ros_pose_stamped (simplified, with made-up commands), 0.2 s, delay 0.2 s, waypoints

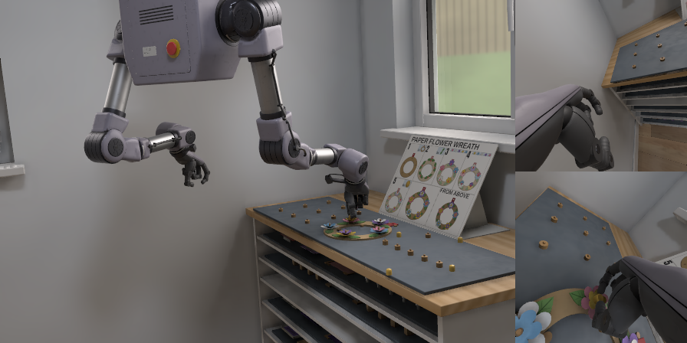R 502 -205 34, 0 0 -100, 88 48 0, 5, tips 15 31 108, 22 58 110, 5 45 63, -12 43 56, -28 40 50. L 306 290 149, 0 0 -100, -99 -14 0, 23, tips 15 -20 108, 23 -73 109, 5 -43 74, -11 -40 66, -27 -37 59. Base. Camera -1202 -1167 519, 78 61 -16, 61 -79 -7
right_pose: {position: {x: 0.5016, y: -0.2055, z: 0.0338}, orientation: {x: 0.508, y: 0.861, z: -0.002, w: 0.002}}
right_gripper: {position: 0.0048}
right_thumb: {thumb_x: 0.0151, thumb_y: 0.0314, thumb_z: 0.1081}
right_index: {index_x: 0.0218, index_y: 0.0578, index_z: 0.1103}
right_middle: {middle_x: 0.0050, middle_y: 0.0445, middle_z: 0.0631}
right_ring: {ring_x: -0.0118, ring_y: 0.0428, ring_z: 0.0557}
right_little: {little_x: -0.0278, little_y: 0.0403, little_z: 0.0504}
left_pose: {position: {x: 0.3056, y: 0.2900, z: 0.1485}, orientation: {x: 0.757, y: -0.654, z: -0.001, w: 0.000}}
left_gripper: {position: 0.0235}
left_thumb: {thumb_x: 0.0149, thumb_y: -0.0199, thumb_z: 0.1082}
left_index: {index_x: 0.0233, index_y: -0.0735, index_z: 0.1094}
left_middle: {middle_x: 0.0050, middle_y: -0.0432, middle_z: 0.0737}
left_ring: {ring_x: -0.0113, ring_y: -0.0398, ring_z: 0.0659}
left_little: {little_x: -0.0270, little_y: -0.0372, little_z: 0.0593}
base: {forward: 0.0000, left: 0.0000, turn_left: 0.000}

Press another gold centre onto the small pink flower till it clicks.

right_pose: {position: {x: 0.5014, y: -0.2055, z: 0.0336}, orientation: {x: 0.508, y: 0.861, z: -0.002, w: 0.002}}
right_gripper: {position: 0.0114}
right_thumb: {thumb_x: 0.0155, thumb_y: 0.0282, thumb_z: 0.1081}
right_index: {index_x: 0.0223, index_y: 0.0649, index_z: 0.1093}
right_middle: {middle_x: 0.0050, middle_y: 0.0440, middle_z: 0.0710}
right_ring: {ring_x: -0.0117, ring_y: 0.0412, ring_z: 0.0625}
right_little: {little_x: -0.0271, little_y: 0.0380, little_z: 0.0577}
left_pose: {position: {x: 0.3052, y: 0.2901, z: 0.1484}, orientation: {x: 0.752, y: -0.659, z: 0.003, w: -0.001}}
left_gripper: {position: 0.0225}
left_thumb: {thumb_x: 0.0149, thumb_y: -0.0197, thumb_z: 0.1082}
left_index: {index_x: 0.0231, index_y: -0.0731, index_z: 0.1093}
left_middle: {middle_x: 0.0050, middle_y: -0.0432, middle_z: 0.0735}
left_ring: {ring_x: -0.0115, ring_y: -0.0397, ring_z: 0.0654}
left_little: {little_x: -0.0272, little_y: -0.0371, little_z: 0.0594}
base: {forward: 0.0005, left: 0.0001, turn_left: -0.001}
